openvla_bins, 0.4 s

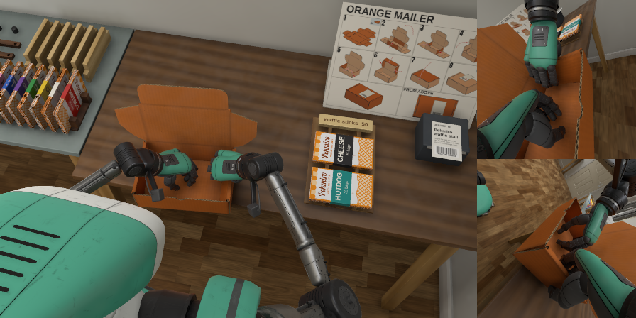R -24 44 1265, 11 11 99, -99 -7 12, 22, tips 15 30 123, 21 68 124, 4 67 124, -13 65 122, -27 66 109. L -149 66 1264, 0 51 86, -86 44 -26, 19, tips 15 -30 124, 22 -65 125, 4 -64 125, -12 -64 121, -27 -67 109. Base. Camera 1890, -1 -52 -85

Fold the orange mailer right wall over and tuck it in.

129 128 127 128 119 129 16 129 132 126 128 125 127 128 127 127 128 128 128 128 128 128 128 128 128 128 128 128 53 128 128 128 127 129 128 128 128 128 128 128 128 128 128 128 128 128 128
